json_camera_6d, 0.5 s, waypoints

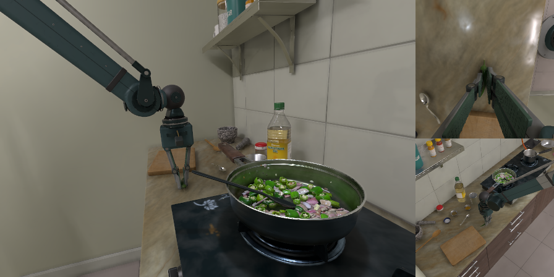R -96 155 754, 8 97 24, -98 12 -18, 12. Camera 345, -8 -97 -24
{"arm": {"position": [-0.096, 0.155, 0.754], "rotation": [0.208, 0.218, -0.954, -0.975, 0.124, -0.184], "gripper": 0.012}}

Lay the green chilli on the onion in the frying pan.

{"arm": {"position": [-0.100, 0.073, 0.730], "rotation": [0.206, 0.218, -0.954, -0.975, 0.123, -0.182], "gripper": 0.010}}
